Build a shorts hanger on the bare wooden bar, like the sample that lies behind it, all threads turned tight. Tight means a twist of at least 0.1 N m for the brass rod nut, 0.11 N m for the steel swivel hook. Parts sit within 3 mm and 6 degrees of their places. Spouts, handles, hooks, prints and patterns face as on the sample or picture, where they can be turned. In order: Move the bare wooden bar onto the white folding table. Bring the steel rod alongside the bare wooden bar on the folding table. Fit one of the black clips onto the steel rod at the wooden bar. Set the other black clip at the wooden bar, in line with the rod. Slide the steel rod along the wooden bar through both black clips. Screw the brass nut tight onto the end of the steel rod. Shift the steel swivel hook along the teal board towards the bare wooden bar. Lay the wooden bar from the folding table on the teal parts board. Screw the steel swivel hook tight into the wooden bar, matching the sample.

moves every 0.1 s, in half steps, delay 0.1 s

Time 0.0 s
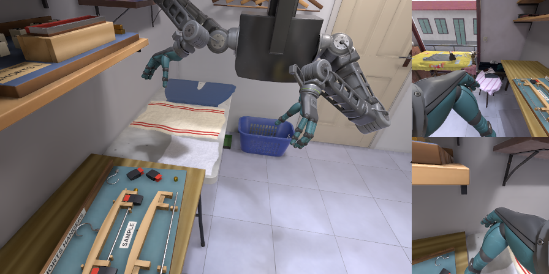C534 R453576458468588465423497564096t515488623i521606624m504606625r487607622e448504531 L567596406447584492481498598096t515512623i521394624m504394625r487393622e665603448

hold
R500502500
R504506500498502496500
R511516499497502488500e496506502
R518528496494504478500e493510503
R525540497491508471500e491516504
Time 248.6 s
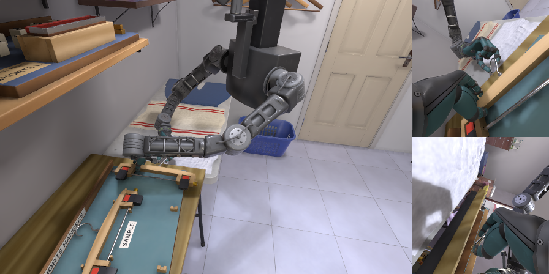C534 R457665450466529411593495463012t515528624i515566626m506543574r490540566e464639589 L434664434470595505487501401019t514470624i522436625m504436625r487440621e529615420

R500500500497510479500
R500500500493518457500e524520504
R502500499492520444500
R502500499494520448500
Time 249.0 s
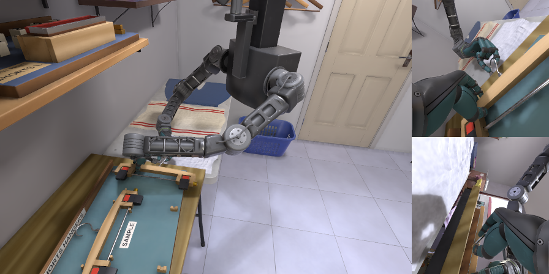C534 R456665450465534413587477456012t515528624i515566626m506543574r490540566e466641589 L434664434470595505487501401019t514470624i522436625m504436625r487440621e529615420

R502500499496512467500
hold
hold
hold
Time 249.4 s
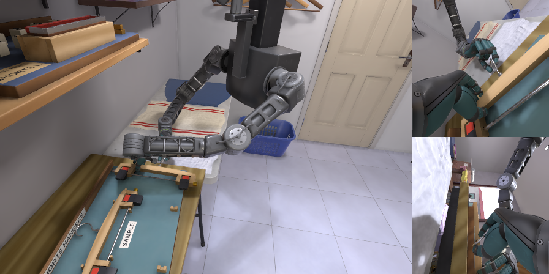C534 R457665450466538414577459451012t515528624i515566626m506543574r490540566e471645590 L434664434470595505487501401019t514470624i522436625m504436625r487440621e529615420

hold
hold
R502498499
hold
Lt501470487m501510496
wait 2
R502498505502492523500
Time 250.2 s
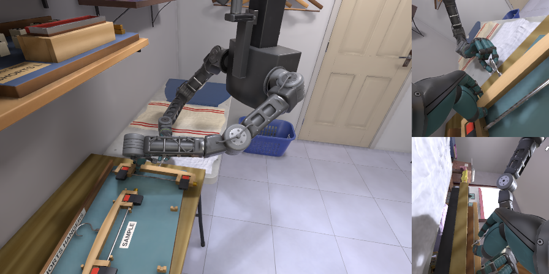C534 R457665450466538414578460452012t515528624i515566626m506543574r490540566e471645590 L434664434470595505487501401019t515470624i522436625m504436625r487440621e529615420

R504498514505482548500
R504496523510470575500e451452514
R504496527514462588500e439434515
R500492529516454594500
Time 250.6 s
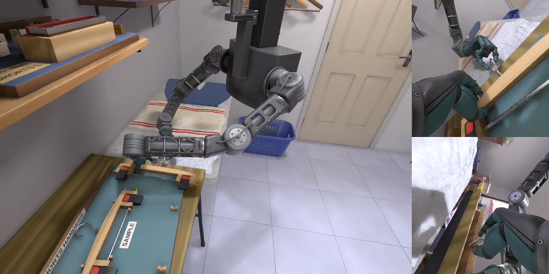C534 R458664454467527410594503467012t515528624i515566626m506543574r490540566e462637592 L434664434470595505487501401019t515470624i522436625m504436625r487440621e529615420

R500492529521448594500
R500492524527448593500
R499492518530452594500
R500494509530456594500 Lt502470488
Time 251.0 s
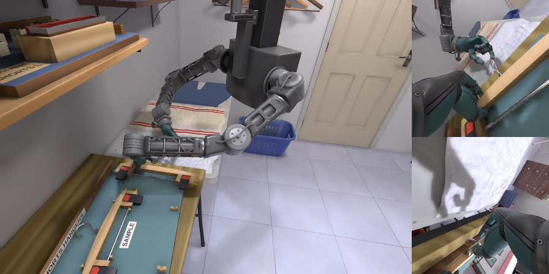C534 R458662459483526405575565505012t515528624i515566626m506543574r490540566e452623590 L434664434470595505487501401019t515470624i522436625m504436625r487440621e529615420

R501496502531462596500
R501496497527466598500
R503496497523470599500
R504500498518472602500
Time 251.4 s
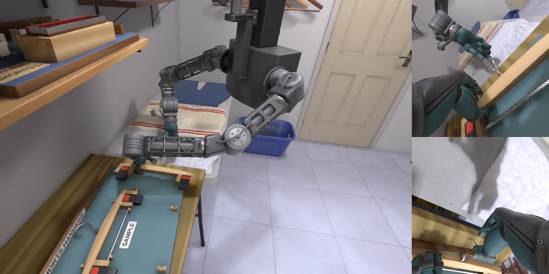C534 R458662459487533407522593530012t515528624i515566626m506543574r490540566e447617584 L434664434470595505487501401019t515470624i522436625m504436625r487440621e529615420

R504500500512470602500
R504502500507468602500
R504504500504464601500
R502504499502460600500
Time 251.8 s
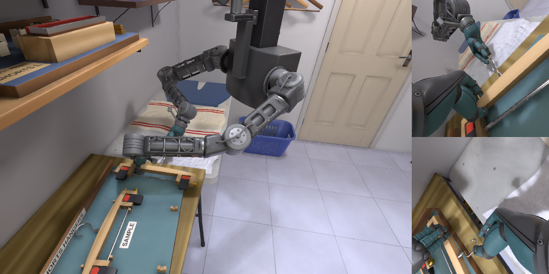C534 R458662459484530406449579534012t515528624i515566626m506543574r490540566e446615576 L434664434470595505487501401019t515470624i522436625m504436625r487440621e529615420

R500502500500456597500
R498502501502458582500e489476496
R497502497503466565500e485464487
R494504478501480537500
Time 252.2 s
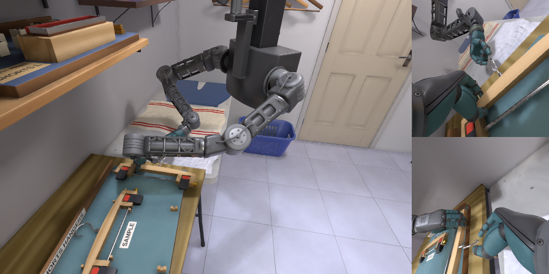C534 R459662459495524403406531512012t515528624i515566626m506543574r490540566e445614574 L434664434470595505487501401019t515470624i522436625m504436625r487440621e529615420

R493510461501494511500
R497512455498510481500
R498512461497522460500
R501506478498534437500
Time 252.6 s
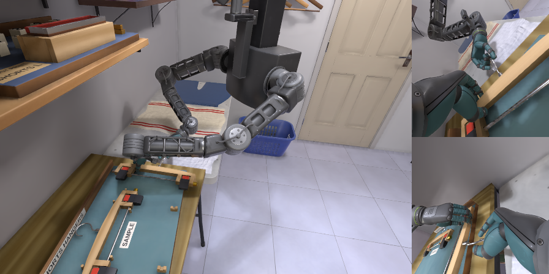C534 R458664451495524403407533513012t515528624i515566626m506543574r490540566e445613566 L434664434470595505487501401019t515470624i522436625m504436625r487440621e529615420

R502500490498538424500
R504498498497534427500
R502498499499526441500
R503498501500514467500
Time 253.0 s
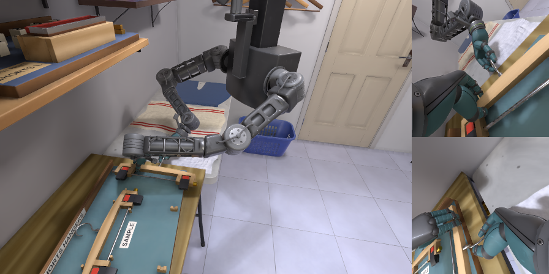C534 R457665450485527405435570530012t515528624i515566626m506543574r490540566e446615565 L434664434470595505487501401019t515470624i522436625m504436625r487440621e529615420

hold
hold
R500502500500500500500 Lt503470487i498518493
R500500500500502496500
R500500500499508478500i500499500
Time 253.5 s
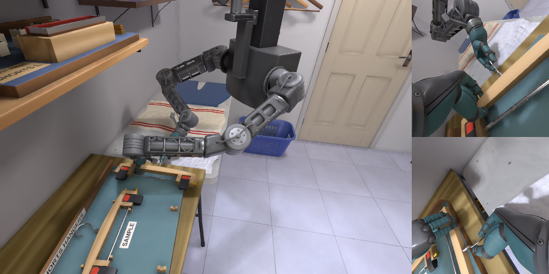C534 R457665450484529406443576533012t515528624i515566625m506543574r490540566e446615566 L434664434470595505487501401019t515470624i521436625m504436625r487440621e529615420

R500498500499516459500
R498500501497520446500
R498498501497518446500
R500498500497510464500
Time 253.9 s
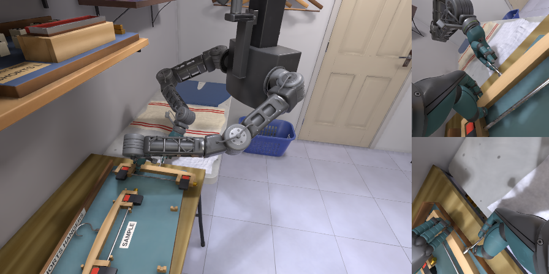C534 R457664450483532407466587536012t515528624i515565626m506543574r490540566e446615567 L434664434470595505486501401019t515470624i521436625m504436625r487440621e529615420

hold
hold
Ri500501500
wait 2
R500502500
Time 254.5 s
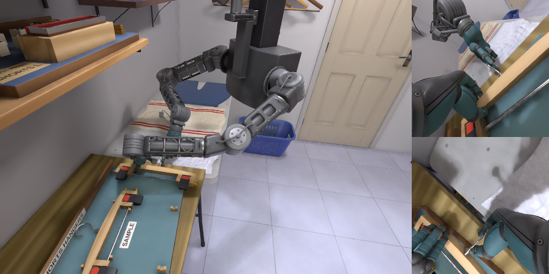C534 R457664450484533407481591536012t515528624i515566626m506543574r490540566e446615568 L434664434470595505486501401019t515470624i521436625m504436625r487440621e529615420

hold
R501502502
hold
hold
hold
